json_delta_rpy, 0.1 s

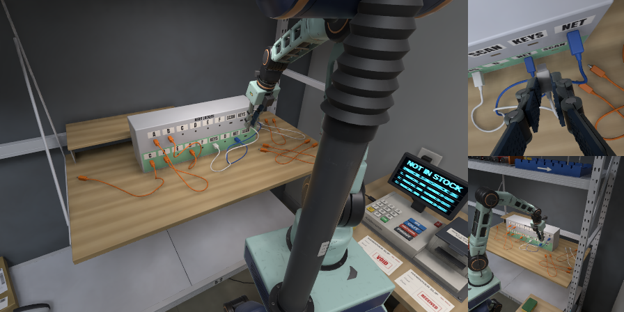R 540 -26 141, 35 7 -93, 20 -98 0, 16. Camera -280 349 583, 78 -29 -56, -33 -94 4

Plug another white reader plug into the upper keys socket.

{"arm": {"grip": 0.06}}
